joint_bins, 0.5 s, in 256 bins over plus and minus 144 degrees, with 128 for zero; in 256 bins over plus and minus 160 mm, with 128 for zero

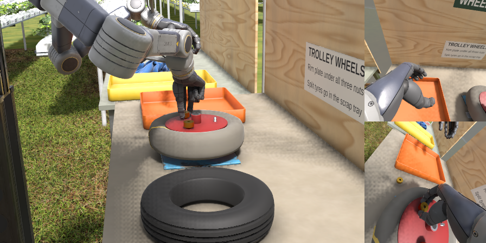R joints 44 61 -105 100 64 -46 -8, 415 -27 107, -1 -1 -100, 38 92 -1, 19, tips 17 30 124, 24 63 125, 7 64 125, -10 40 61, -21 39 55. L joints 95 30 -68 109 65 -71 18, 463 295 239, 23 -64 -73, -96 -28 -6, 63, tips 15 -8 124, 21 -86 125, 4 -86 125, -12 -87 122, -28 -89 109. Torso joints 717. Base. Camera 286 -1257 457, 9 95 -29, 99 -11 -3

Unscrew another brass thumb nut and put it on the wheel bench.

116 130 136 109 159 107 70 10 128 128 128 128 128 128 128 128 128 128 129 126 127 129 126 128 128 128 128 128 128 128 170 128 128 128 128 128 128 128 128 128 128 128 128 128 128 128 128 128 128 128
